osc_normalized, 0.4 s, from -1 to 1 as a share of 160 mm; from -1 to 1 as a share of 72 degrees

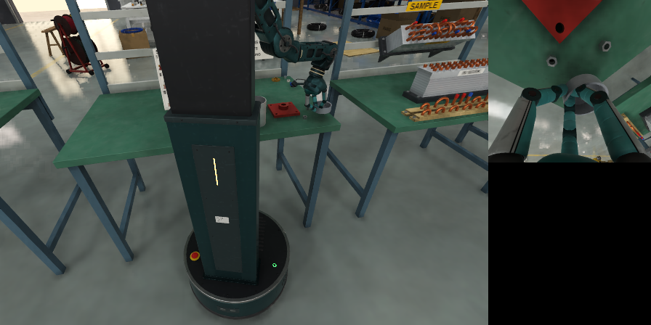R 372 -336 837, 17 -22 -96, 58 -76 28, 0, tips 0 -12 151, 5 3 153, -5 3 153. Base. Camera -685 -167 1328, 78 13 -62, 14 -99 -3

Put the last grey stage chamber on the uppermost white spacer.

[-0.001, 0.004, 0.076, 0.000, 0.000, 0.000, 0.76, 0.000, 0.000, 0.000, 0.000, 0.000, 0.000, 0.000, 0.000, 0.000, 0.000, 0.000, 0.000]
